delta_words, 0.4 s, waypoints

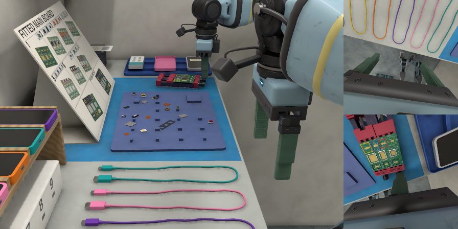R 108 394 1190, 1 100 0, 18 -1 98, 0. L 149 284 502, 0 100 0, -4 0 100, 110. Base. Camera 426, 0 41 91, 100 0 0

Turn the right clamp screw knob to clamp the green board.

R left 1 up 12 near 2 tipaway 0 open 21 L right 0 B500500500
